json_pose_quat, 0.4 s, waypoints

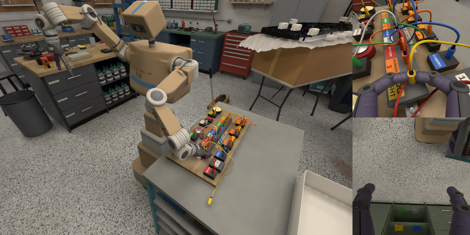R 430 -290 1225, 2 0 -100, 0 100 0, 126, tips 0 -74 146, 0 74 147. L 175 506 893, -81 18 -55, 23 97 -2, 8, tips 0 13 130, 0 -11 131. Base. Camera 743 729 1551, -64 -48 -60, -60 80 0
{"right": {"position": [0.430, -0.290, 1.225], "rotation": [0.011, 0.001, 1.000, -0.001], "gripper": 0.126, "thumb": [0.000, -0.074, 0.146], "index": [0.000, 0.074, 0.147]}, "left": {"position": [0.175, 0.506, 0.893], "rotation": [0.470, -0.107, -0.875, -0.044], "gripper": 0.008, "thumb": [0.000, 0.013, 0.130], "index": [0.000, -0.011, 0.131]}, "base": [0.000, 0.000, 0.000]}

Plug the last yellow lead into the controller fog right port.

{"right": {"position": [0.429, -0.290, 1.225], "rotation": [0.011, 0.001, 1.000, 0.000]}, "left": {"position": [0.174, 0.507, 0.893], "rotation": [0.469, -0.105, -0.876, -0.049], "thumb": [0.000, 0.017, 0.130], "index": [0.000, -0.015, 0.129]}}
